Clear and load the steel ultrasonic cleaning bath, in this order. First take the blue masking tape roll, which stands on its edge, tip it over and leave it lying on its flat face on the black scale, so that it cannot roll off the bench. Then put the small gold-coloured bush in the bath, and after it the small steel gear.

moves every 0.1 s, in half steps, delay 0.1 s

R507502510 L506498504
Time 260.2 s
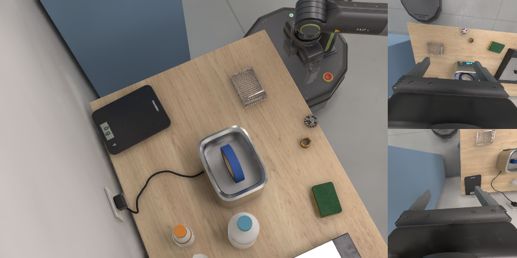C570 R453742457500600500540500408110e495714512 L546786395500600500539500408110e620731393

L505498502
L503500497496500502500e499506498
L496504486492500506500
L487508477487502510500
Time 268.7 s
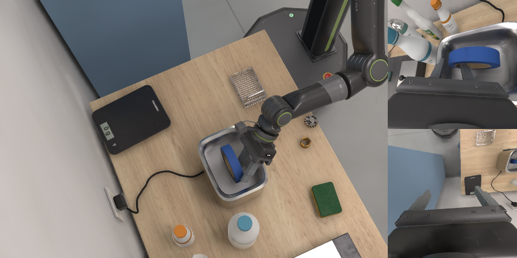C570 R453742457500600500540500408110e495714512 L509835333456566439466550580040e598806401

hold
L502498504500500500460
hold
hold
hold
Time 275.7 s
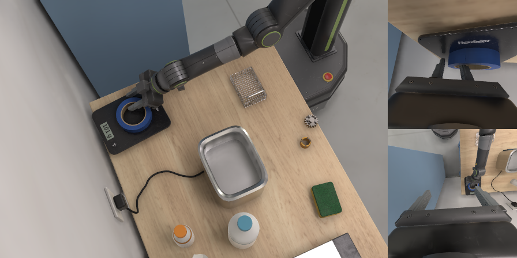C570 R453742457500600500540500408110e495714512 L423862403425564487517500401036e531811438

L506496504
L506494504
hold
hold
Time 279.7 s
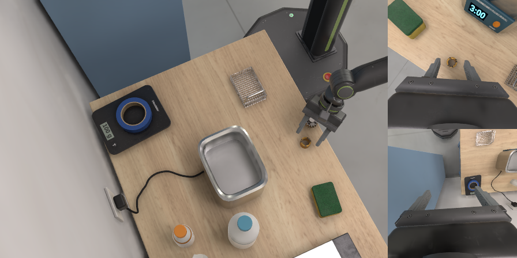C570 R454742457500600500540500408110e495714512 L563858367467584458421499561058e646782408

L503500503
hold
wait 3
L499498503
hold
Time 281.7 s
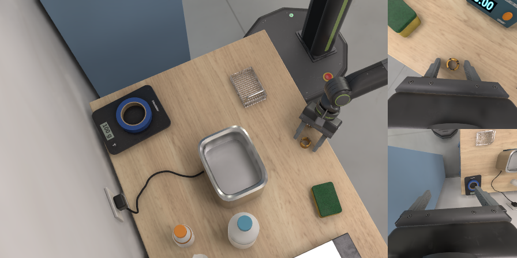C570 R453742457500600500540500408110e495714512 L561866365467584458421500562058e644794413

hold
L501498502498500501460
L501498502498500501460
L502498504500500500460
hold
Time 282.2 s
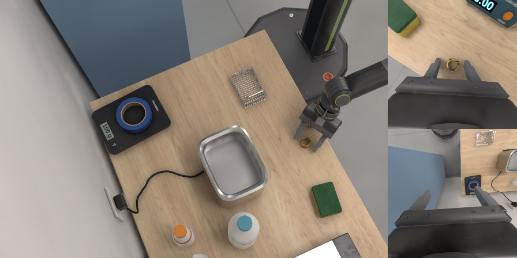C570 R453742457500600500540500408110e495714512 L561867365466584457422500562058e644795413

L502496504500500500460
L502496504500500500460
hold
hold
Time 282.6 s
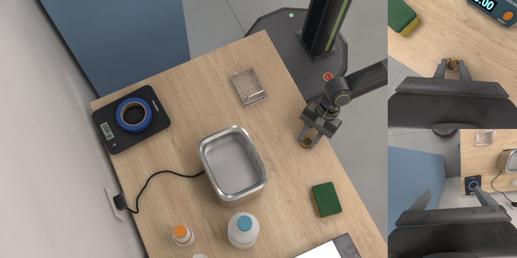C570 R453742457500600500540500408110e495714512 L561867365467584458422500562030e644794413

hold
L501492502
L501484502
L501466502
L501450502
L502438504
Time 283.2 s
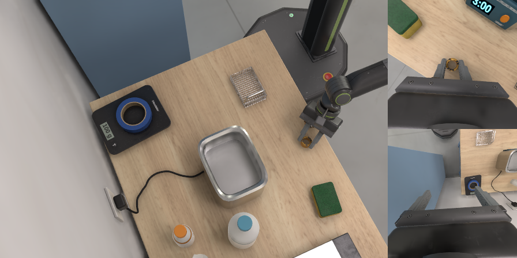C570 R453742457500600500540500408110e495714512 L561863365467584458421500562030e644790411

L502436504
L502448504
L500466504
L502482504
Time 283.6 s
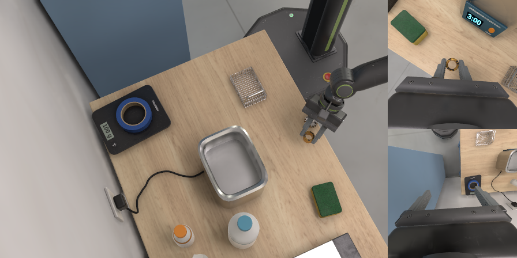C570 R453742457500600500540500408110e495714512 L561851365467584458422500562030e644772403

hold
hold
hold
L494488505
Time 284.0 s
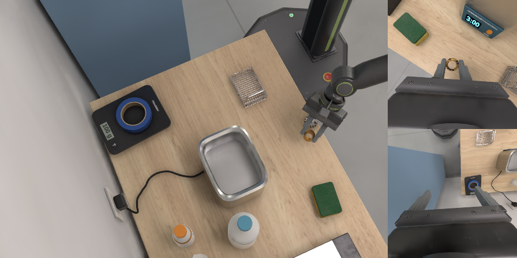C570 R453742457500600500539500408110e495714512 L561849365467584458422500562030e643768402

L486476508
L475460513
L464446517
L450430521500498500500
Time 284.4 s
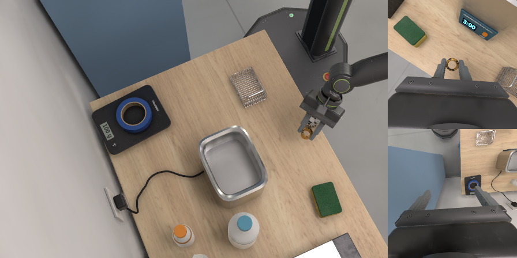C570 R453742457500600500540500408110e495714512 L558845366467584458422500562030e641765400

L441420525
L437422520500498500500
L434430510498498501500
L427446494498498501500
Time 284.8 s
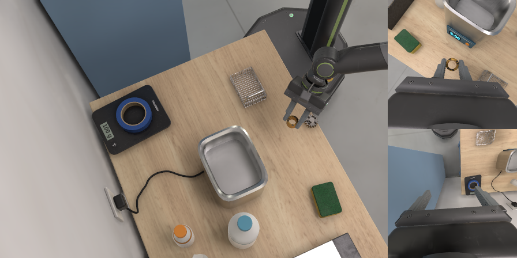C570 R453742457500600500540500408110e495714512 L545829370468584457421500561030e632760395

L420462479498498501500
L414480466500496500500
L409492455
L411498450498496501500
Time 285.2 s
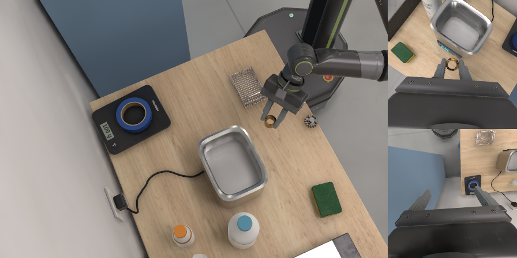C570 R454742457500600500540500408110e495714512 L527821366469584457419500559030e617786394

L418500445
L431504435498496501500
L446510426498496501500
L465520419498496501500
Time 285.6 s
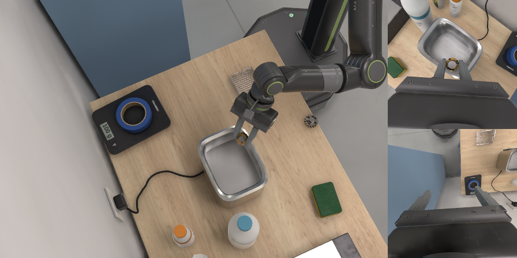C570 R453742457500600500539500408110e495714512 L508822353470585457418500557030e591800397

L478530418
L488542431498498501500
L495552450501498497500
L501560469503498497500
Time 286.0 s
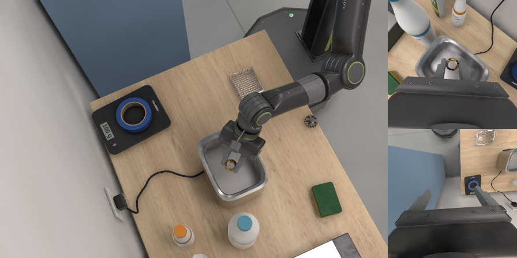C570 R453742456500600500540500408110e495714512 L502829336471585457417500556030e579800397

L505564487503498497500
L509558496503498497500
L507548501503498497500
L505534502
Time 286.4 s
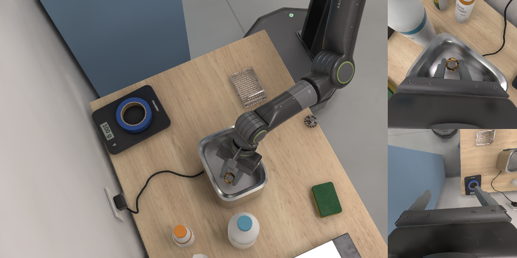C570 R453742457500600500540500408110e495714512 L501843332474588460417500556030e574803400

L503520503502500499500
L503510503
L503504501500500500512
hold
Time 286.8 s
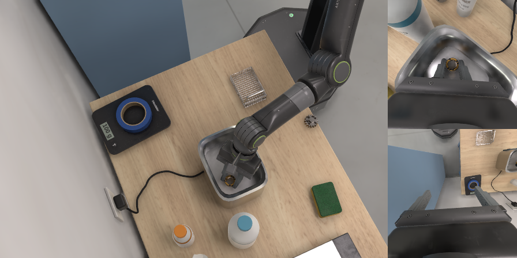C570 R453742457500600500540500408110e495714512 L501849332475589461417500555030e572804401

hold
hold
hold
hold
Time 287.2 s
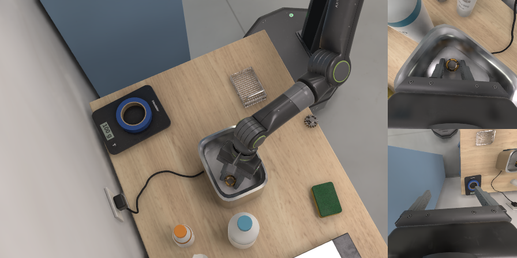C570 R453742457500600500540500408110e495714512 L501849332475589461417501555042e572804401

hold
hold
hold
hold
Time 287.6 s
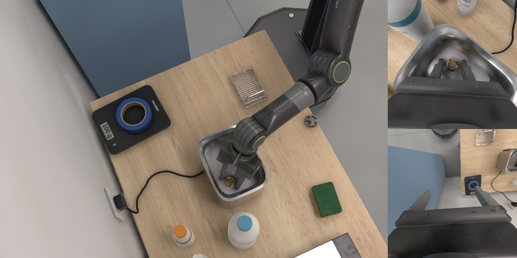C570 R453742457500600500540500408110e495714512 L501849332475589461417501555042e572804401

hold
L502490504
L502480504498500501500
L502462504496500502500
L502446504495500504526
